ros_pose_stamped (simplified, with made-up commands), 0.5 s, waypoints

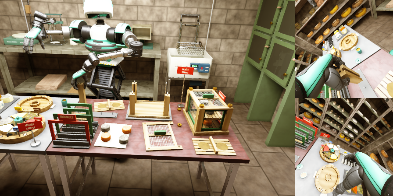R 521 -204 411, 0 0 -100, 100 -1 0, 96, tips 15 -12 123, 21 106 124, 4 106 125, -13 107 122, -28 104 102. L 555 114 208, 0 1 -100, -24 97 0, 29, tips 15 -24 124, 21 -69 125, 4 -68 125, -12 -62 122, -28 -65 110. Base. Camera 1572 832 766, -85 -23 -47, -27 96 3
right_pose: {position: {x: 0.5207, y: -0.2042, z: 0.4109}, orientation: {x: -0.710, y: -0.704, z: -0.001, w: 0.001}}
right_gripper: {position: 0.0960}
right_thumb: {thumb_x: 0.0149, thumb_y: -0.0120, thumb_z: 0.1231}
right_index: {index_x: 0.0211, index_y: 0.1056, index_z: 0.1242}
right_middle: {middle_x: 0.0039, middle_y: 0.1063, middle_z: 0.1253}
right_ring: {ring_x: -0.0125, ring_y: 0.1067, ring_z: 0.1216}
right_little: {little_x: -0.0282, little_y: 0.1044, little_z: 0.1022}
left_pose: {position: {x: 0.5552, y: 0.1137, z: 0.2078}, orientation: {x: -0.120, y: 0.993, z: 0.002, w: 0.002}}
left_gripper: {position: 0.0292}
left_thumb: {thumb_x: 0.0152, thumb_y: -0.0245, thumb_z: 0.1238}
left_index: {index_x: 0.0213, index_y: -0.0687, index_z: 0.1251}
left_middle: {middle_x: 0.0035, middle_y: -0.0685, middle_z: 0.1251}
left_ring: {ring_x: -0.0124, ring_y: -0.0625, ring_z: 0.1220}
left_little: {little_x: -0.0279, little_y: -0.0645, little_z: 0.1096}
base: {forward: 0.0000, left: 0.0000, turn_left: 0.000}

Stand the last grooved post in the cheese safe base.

right_pose: {position: {x: 0.5202, y: -0.2035, z: 0.4112}, orientation: {x: -0.710, y: -0.704, z: 0.000, w: 0.001}}
left_pose: {position: {x: 0.4645, y: 0.2696, z: 0.2818}, orientation: {x: -0.352, y: 0.936, z: 0.000, w: 0.000}}
left_gripper: {position: 0.0146}
left_thumb: {thumb_x: 0.0159, thumb_y: -0.0372, thumb_z: 0.1212}
left_index: {index_x: 0.0210, index_y: -0.0608, index_z: 0.1232}
left_middle: {middle_x: 0.0037, middle_y: -0.0629, middle_z: 0.1235}
left_ring: {ring_x: -0.0124, ring_y: -0.0624, ring_z: 0.1220}
base: {forward: 0.0000, left: -0.0001, turn_left: 0.000}
